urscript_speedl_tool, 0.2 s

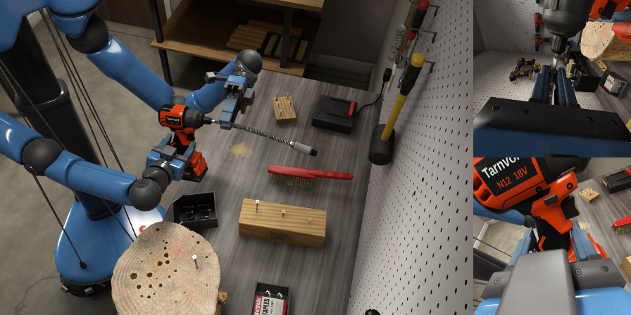R -170 892 710, 25 30 92, 94 15 -31, 60. L -41 796 702, -28 4 -96, 8 100 1, 14. Base. Camera 1214, -1 80 60, 100 2 0

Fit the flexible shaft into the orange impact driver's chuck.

speedl(in_tool([0.000, 0.000, 0.000, 0.00, 0.00, 0.00]), a=5) # right
rq_move(120) # right
speedl(in_tool([0.006, 0.001, -0.020, 0.01, -0.34, -0.06]), a=5) # left
rq_move(254) # left
set_base([0.000, 0.000, 0.00])
